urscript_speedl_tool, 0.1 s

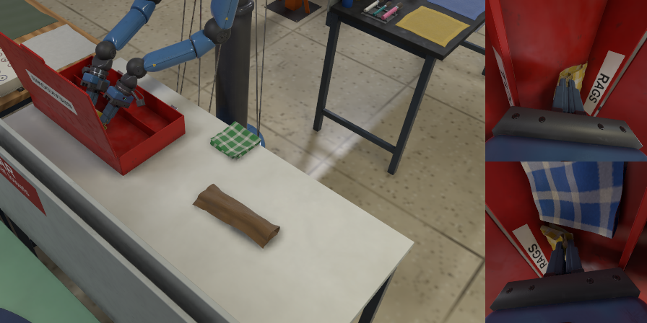R -549 1263 1476, -30 70 -65, 49 70 53, 9. L -471 1261 1412, -54 71 -45, -48 -70 -53, 4. Base. Camera 1305, 2 72 69, 100 -3 0

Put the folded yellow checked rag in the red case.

speedl(in_tool([-0.002, 0.060, -0.018, 0.00, 0.00, 0.00]), a=5) # right
rq_move(241) # right
speedl(in_tool([-0.003, -0.060, -0.016, 0.04, 0.01, 0.00]), a=5) # left
rq_move(253) # left
set_base([0.000, 0.000, 0.00])
